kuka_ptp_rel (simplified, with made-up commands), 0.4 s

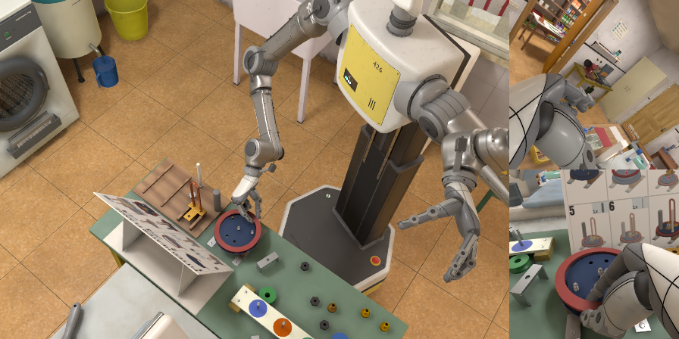R joints 20 33 -73 98 -11 -33 108, 472 15 865, -7 62 -78, 100 5 -5, 4, tips 16 35 134, 18 60 136, 7 49 67, -11 47 60. L joints -13 78 69 143 -133 106 -44, 397 520 1517, 97 9 -22, 10 -99 5, 104, tips 9 10 133, 25 -112 135, 6 -113 135, -11 -113 131. Torso joints 930. Base. Camera 890 696 2363, -29 -47 -83, -87 48 3

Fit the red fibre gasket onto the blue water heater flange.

R: PTP_REL {A1 2.64, A2 1.79, A3 -1.85, A4 2.81, A5 2.63, A6 -2.31, A7 1.23}
R: GRIP(0.0)
R: SET_thumb({thumb_x -0.9, thumb_y -9.7, thumb_z 5.3})
R: SET_index({index_x -1.8, index_y 8.5, index_z 5.6})
R: SET_ring({ring_x 0.0, ring_y 0.0, ring_z -1.1})
L: PTP_REL {A1 -0.02, A2 -0.09, A3 0.13, A4 0.04, A5 0.04, A6 0.02, A7 -0.08}
